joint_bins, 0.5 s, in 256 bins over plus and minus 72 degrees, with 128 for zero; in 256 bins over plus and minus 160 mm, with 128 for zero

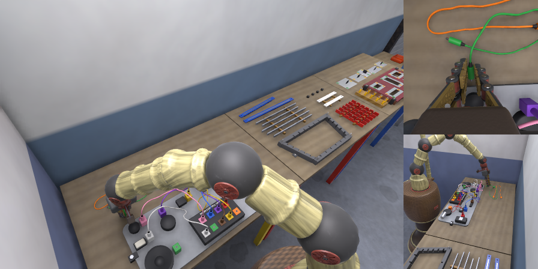R joints -46 27 28 80 -17 32 47, 546 480 868, 28 6 -96, 23 -97 0, 13. Torso joints 176. Base. Camera 31 411 1755, 64 -31 -70, -38 -92 6

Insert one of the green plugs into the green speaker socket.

127 128 130 129 126 126 130 22 128 128 128 128
